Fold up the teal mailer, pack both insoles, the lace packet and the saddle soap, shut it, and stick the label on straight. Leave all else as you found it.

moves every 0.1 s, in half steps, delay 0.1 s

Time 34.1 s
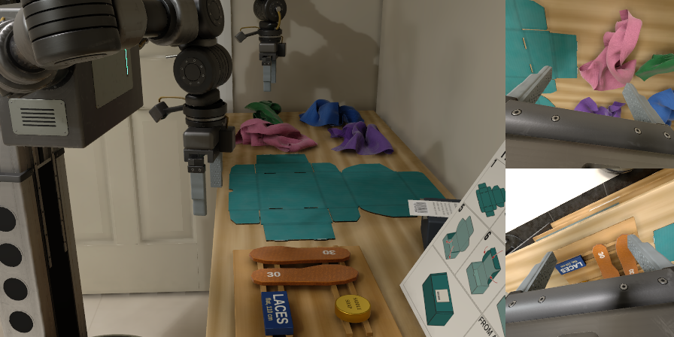C519 R481591471500600500516500599110e447513422 L512584661500600500515500599110e466486692

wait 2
L499500504
L499498508498498498500
L496498514496496497500
L495498520494496497500
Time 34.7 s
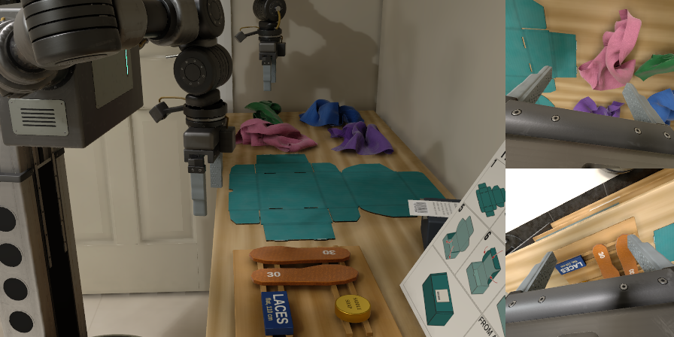C519 R481591471500600500516500599110e447513422 L512583662501600499515501599110e465486693

L495498526492496497500e471506524
L492498527493494495500e464508527
L490500529491492495500e461516533
L488504529489492494500e457526539
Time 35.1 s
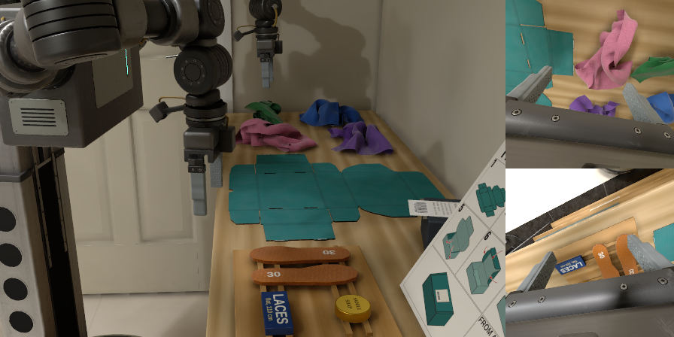C519 R481591471500600500516500599110e447513422 L510583667504600494511506599110e459488698

L488508529487494494500e454530540
L486514526485494494500e452538542
L487518522481494493500e452546544
L488524515479496493500e454556544
